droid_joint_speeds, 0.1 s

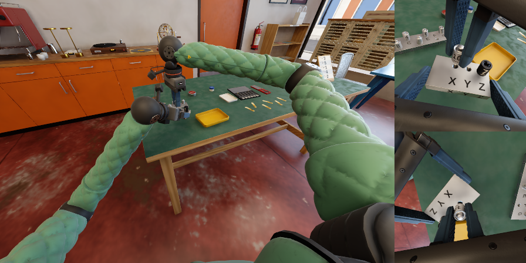R joints 94 40 -81 111 -83 100 -33, 704 -110 995, 0 0 -100, 97 26 0, 18. L joints 45 15 -43 130 -152 89 29, 674 -101 962, 66 -53 -53, -63 -78 0, 100. Torso joints 529. Camera 144 -28 1297, 72 -23 -65, -31 -95 0

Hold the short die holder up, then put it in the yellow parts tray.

[-0.02, 0.00, -0.01, 0.00, -0.02, -0.02, 0.00, 1.00, 0.00, 0.00, 0.00, 0.00, 0.00, 0.00, 0.00, 0.18, 0.000]
